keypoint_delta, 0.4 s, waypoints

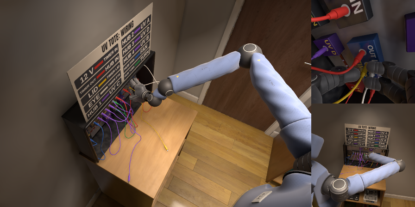R -99 944 837, -57 46 68, -11 -87 49, 8, tips 0 -17 158, 15 15 159, -15 12 159. Base. Camera 1132, 5 79 61, 100 -7 0

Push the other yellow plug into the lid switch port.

R532487474501510495499489507t500495501i500505501m500508501 B500500499
